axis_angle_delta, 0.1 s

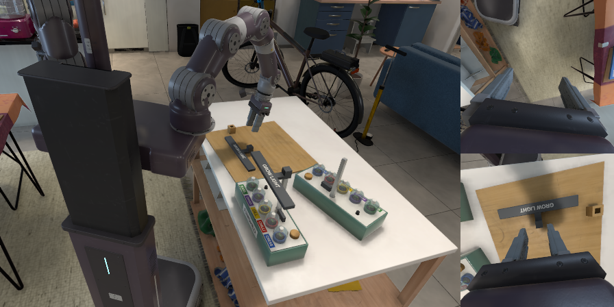R 439 -325 140, -14 19 -97, 81 59 0, 41. L 337 463 295, 0 0 -100, 0 100 0, 94. Base. Camera -691 -436 803, 80 14 -58, 21 -97 6

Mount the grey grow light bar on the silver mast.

right position: 0.0 0.1 -4.4; rotation: 0.74 -0.11 -0.67 0.8
left position: 0.0 0.0 0.0
base: 0.0 0.0 0.0
